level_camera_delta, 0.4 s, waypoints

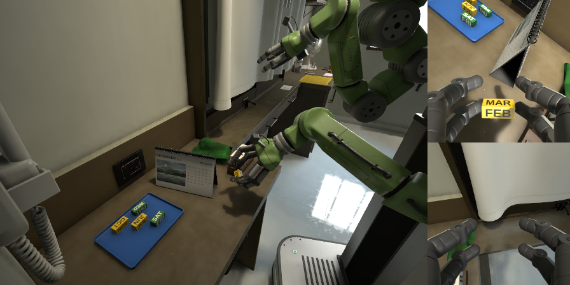R 199 146 811, -59 62 52, 66 0 75, 50, tips 19 -33 146, 18 33 146, -18 33 146, -18 -33 147. L 68 405 496, -72 69 9, -10 -23 97, 39, tips 18 28 147, 18 -27 147, -18 -28 147, -18 28 147. Camera 505, 0 51 86, 100 0 0

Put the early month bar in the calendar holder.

R500500500500500500499t500499500i500500500m500500500r500500500 L560502577489541543501t500500500i500500500m500505499r500496499
